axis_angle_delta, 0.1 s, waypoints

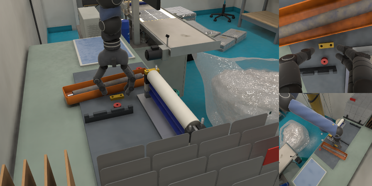R 705 -728 922, 0 0 -100, -94 33 0, 67, tips 0 -45 177, 15 43 178, -15 45 179. Base. Camera 1008 55 1442, -39 -74 -54, -88 47 -2

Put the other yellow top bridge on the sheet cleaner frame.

position: -0.2 -0.1 -2.3; rotation: 0.22 -0.30 0.93 0.1; gripper: 6.7; thumb: 0.0 -0.1 0.0; index: 0.0 0.0 0.0; middle: 0.0 0.0 0.0
base: 0.0 0.0 0.0
